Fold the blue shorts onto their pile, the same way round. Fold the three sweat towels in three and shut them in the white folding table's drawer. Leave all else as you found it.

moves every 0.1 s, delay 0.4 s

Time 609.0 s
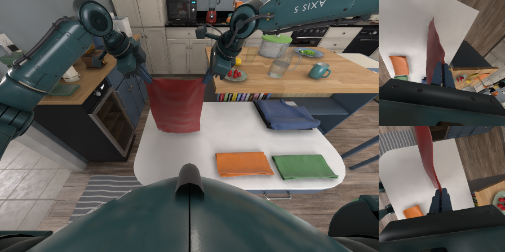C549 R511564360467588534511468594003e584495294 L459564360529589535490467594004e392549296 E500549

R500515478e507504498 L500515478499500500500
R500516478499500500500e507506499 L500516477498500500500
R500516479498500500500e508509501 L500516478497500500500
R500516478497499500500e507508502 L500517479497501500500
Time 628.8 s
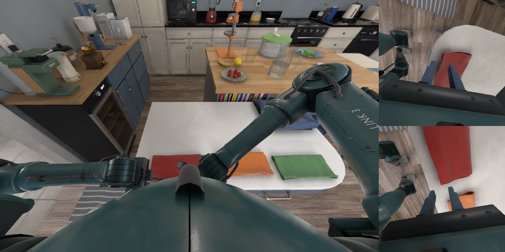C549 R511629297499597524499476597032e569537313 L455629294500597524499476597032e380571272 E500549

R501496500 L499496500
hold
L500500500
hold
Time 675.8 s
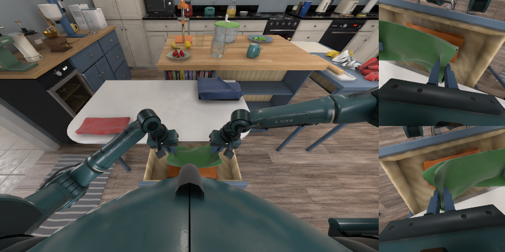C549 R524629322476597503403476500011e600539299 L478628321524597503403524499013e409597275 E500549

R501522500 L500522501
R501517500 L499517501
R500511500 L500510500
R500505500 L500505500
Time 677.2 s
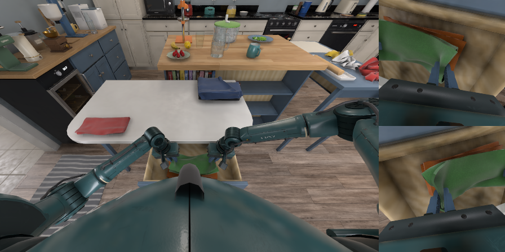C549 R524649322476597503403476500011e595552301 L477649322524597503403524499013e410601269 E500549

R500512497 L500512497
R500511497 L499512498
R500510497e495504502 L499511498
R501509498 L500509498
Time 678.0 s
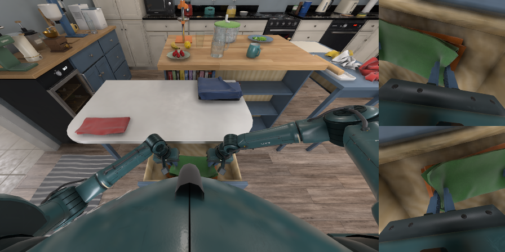C549 R524657320476597503403476500011e593556301 L477658320524597503403524500013e410602266 E500549

L500501500
hold
R501500500500500500510 L500501500500500501510
R503501500500500499500 L498501500500500502509
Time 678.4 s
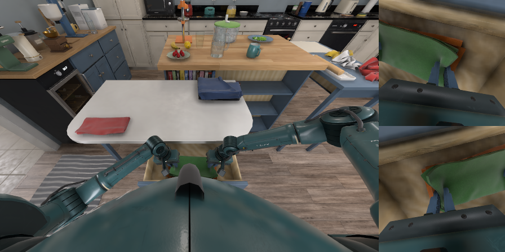C549 R524659319476597503403476500011e592557301 L477660319524597503403524500013e410603265 E500549

R505501500500500497519 L496501500500500503518
R506500500500500496500 L494501500500500503500
R507500500500500495528 L493500500500500504527
R508501500500500495500 L492500500500500504500
R506500500500500496526 L495499500500500504522
R505499500500500497500 L495500500500500504500
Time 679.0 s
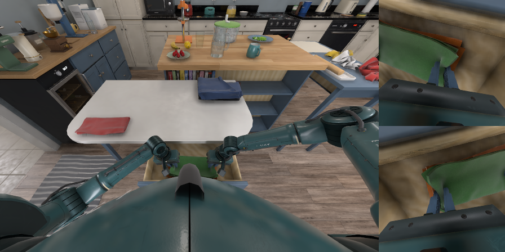C549 R525659319477597503403477500011e592557301 L477660319522597503403522499013e410603265 E500549

R505499500500500497517 L496499500500500503513
R505499500500500497500 L495499500500500503500
R505499500500500497500 L495499500500500503500
R503499500500500497500 L497499500
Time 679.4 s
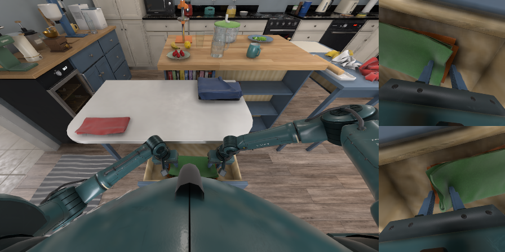C549 R528659319483598503401483500041e592556301 L474660319517598503401517499044e410602266 E500549

hold
R500500500
hold
hold
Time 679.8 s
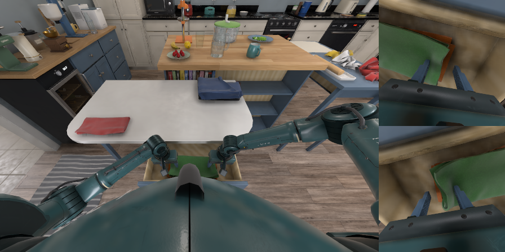C549 R530659319488599503401488500058e592555302 L472659319512599503401512499058e409602266 E500549

hold
R502500500 L498500500
R504500500 L496500500500500501500
R506499500 L494500500
R507499501 L493499500
R509499501500500499500 L492499500
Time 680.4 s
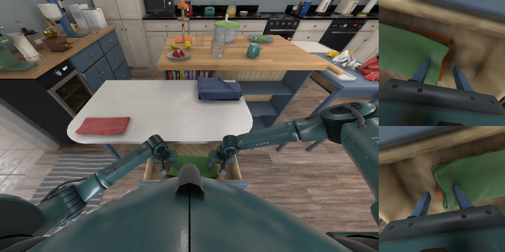C549 R531658319489599503401489500058e592555302 L471659319512599503401512499057e409602266 E500549

R509500501e507502495 L492499500500500501500
R508500500e508503494 L492499500
R508500500e507504494 L494499500
R506499501500500499500e505502496 L495500500
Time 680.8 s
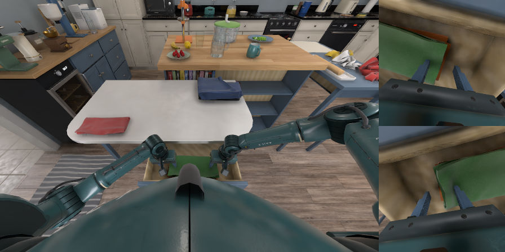C549 R533658319489599503401489500058e594554301 L469659319511599503401511499057e407601266 E500549

R503499501500500499496 L497499500500500500496
R502494500 L498494500
R502488500 L499488500
R501481500 L499481500
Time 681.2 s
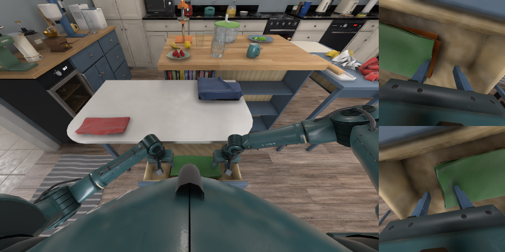C549 R536658320489599503401489500058e596555299 L466658319511599503401511499057e406601266 E500549

R500476501500500500496 L499477500500500501496
R499472501 L499473501
R497470502 L500471502500500500500
R493469503501500501500 L500470502501500499500
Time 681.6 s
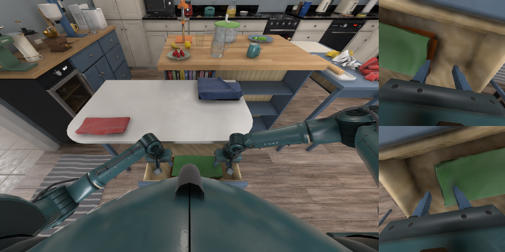C549 R537654320490599503400490500054e599553298 L465655319511599503401511499053e404600266 E500549

R491469504502500501500 L501469503
R489470504502500501500 L502468504502500499500e497492511
R488471504502500501500 L503469505502500499500
R487471504502500501500e498485503 L502470505502500499500
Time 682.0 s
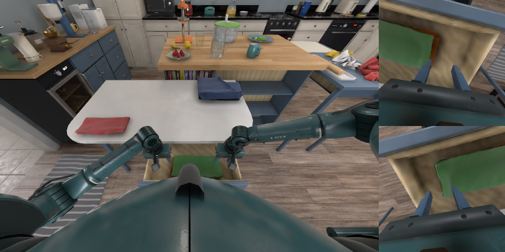C549 R536643320490599504400490500050e601546297 L465643320510599504401510499049e403598268 E500549

R487471504502500501500e498484503 L503470505502500499500
R489474503502500501500e498486503 L502474504502500499500
R491479503 L502478504502500499500e498491510
R493484503501500501500 L502484502e495489510
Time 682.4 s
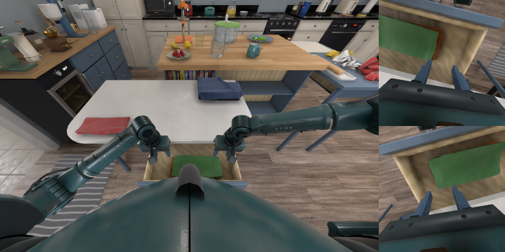C549 R532632322489599506401489500050e602542297 L466632321511599507401512500049e402595272 E500549

R495489502 L501489502e495490509
L500494501
hold
R500500500
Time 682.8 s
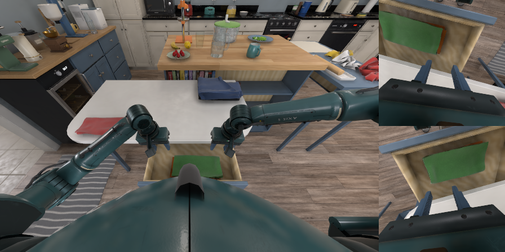C549 R527620323487599509401487500050e600536299 L467620323513599510401513500049e402591277 E500549

hold
hold
B500502500
B500505500
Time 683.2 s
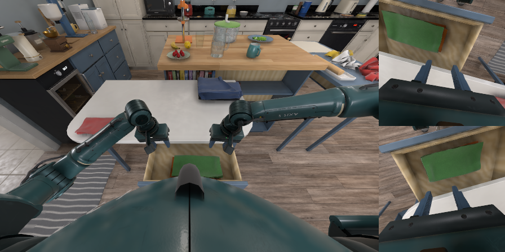C549 R526618324487599510401487500050e600535299 L467617324513599510401513500049e401590279 E500549

B500509500
B500513500
B500517500
B500521500
B500524500
B500526499
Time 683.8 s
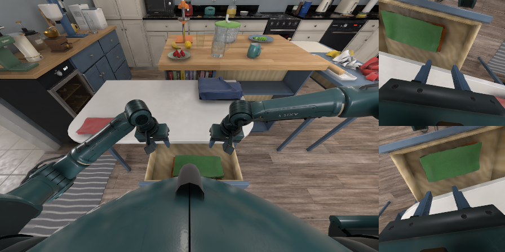C549 R526618324487599510401487500050e599535299 L467618324513599510401513500049e401590279 E500549

B500529499
B500532499
B500535500
B500536500
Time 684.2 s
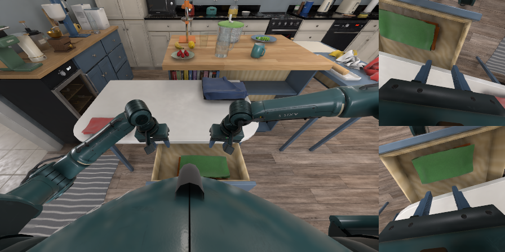C549 R526618324487599510401487500050e600535299 L467618324513599510401513500049e401590279 E500549

B500537500
B501539499
B501540499
B500540500
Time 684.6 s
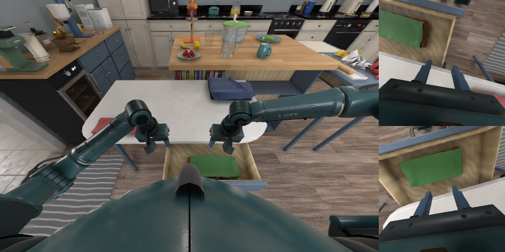C549 R526618324487599510401487500050e600535299 L467618324513599510401513500049e401590279 E500549

B500540500
B500540500
B500540499
B500538499
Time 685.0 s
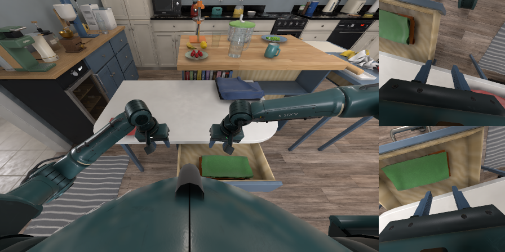C549 R527618324487599510401487500050e598535299 L467618324513599510401513500049e400590278 E500549

B500537499
B500534500
B500532500
B500530500
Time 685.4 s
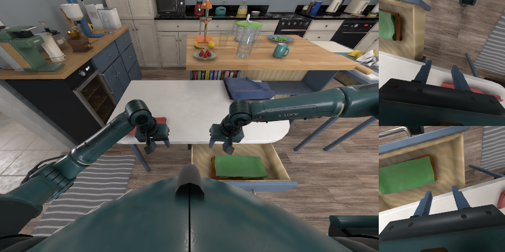C549 R527618324487599510401487500050e598535299 L467618324513599510401513500049e400590279 E500549

B500528500
B500524500
B500521499
B500518499
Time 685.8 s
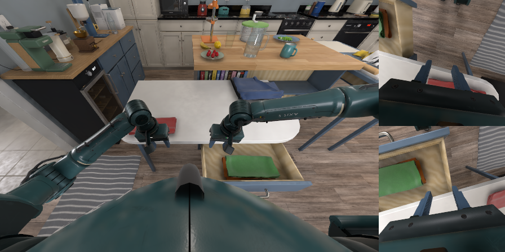C549 R527618324487599510401487500050e601535299 L467618324513599510401513500049e402590279 E500549

B500514500
B500510500
B500506500
hold
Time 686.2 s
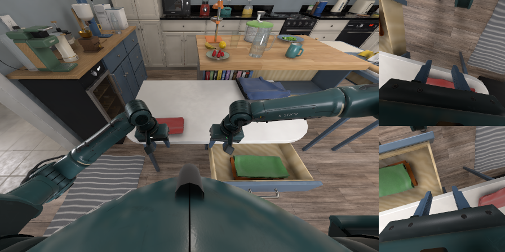C549 R526618324487599510401487500050e599535299 L467618324513599510401513500049e401590279 E500549

hold
hold
R495500505 L496500505
R490500511 L491500511
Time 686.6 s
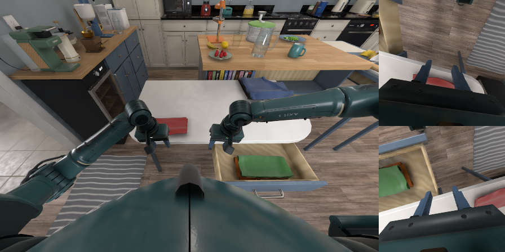C549 R527618324487599510401487500050e600535299 L467618324513599510401513500049e402590279 E500549

R484500518 L486500519
R480500523 L484500523
R477500526 L481500526
R475500528 L479500528
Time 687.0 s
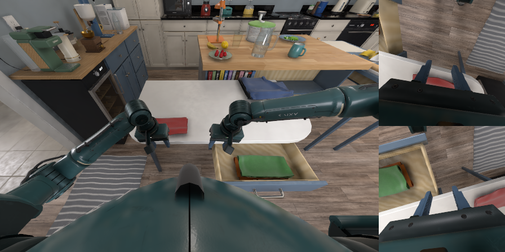C549 R526618325487599510401487500050e600535299 L466618324513599510401513500049e401590279 E500549

R474500529 L479500529501499500500
R474500529 L479500529
R475500530501500501500 L479500529
R475501529 L479500529
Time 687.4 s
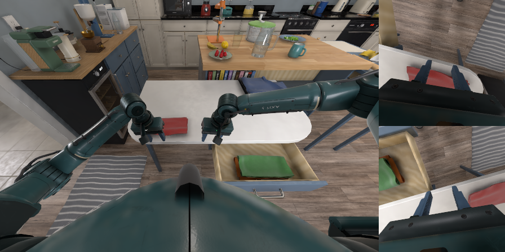C549 R518618334487599509401487500050e591536305 L460618333513599510401513500049e399587280 E500549

R473501531 L478501530
R473501531 L477501531
R475504530 L479504531501500499500
R478507528 L483506528
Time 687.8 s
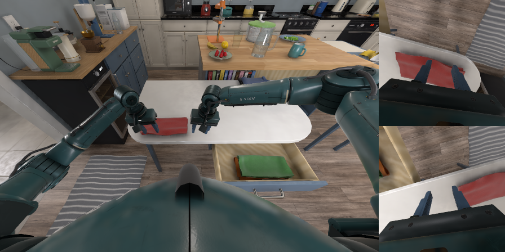C549 R507618346487599510401487499050e579539310 L450618345513599510401513499049e398583283 E500549

R484510523 L488509522
R488512519 L492511518
R493511514 L495511513
R495508510 L497508509
